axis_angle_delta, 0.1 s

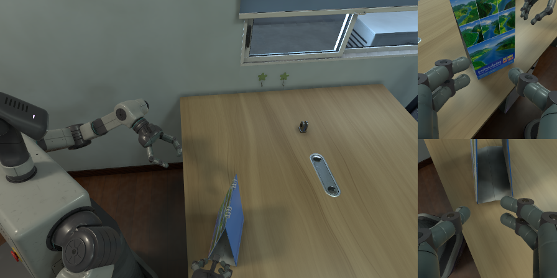R 289 -473 186, 60 27 -76, 36 -93 -6, 35, tips 0 -29 146, 12 24 147, -12 24 147. L 453 -146 299, 0 -89 -45, -99 6 -13, 46, tips 0 34 145, 12 -29 146, -12 -29 146. Camera 63 -637 1059, 53 43 -73, 63 -78 0

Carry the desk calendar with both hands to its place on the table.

right position: 0.4 0.3 -0.9; gripper: 3.0; thumb: 0.0 0.2 0.0; index: 0.0 -0.1 0.0; middle: 0.0 -0.1 0.0
left position: 2.0 -3.7 -3.2; rotation: 0.53 -0.62 -0.58 4.3; gripper: 4.5; thumb: 0.0 -0.2 0.1; index: 0.0 -0.2 0.1; middle: 0.0 -0.2 0.1
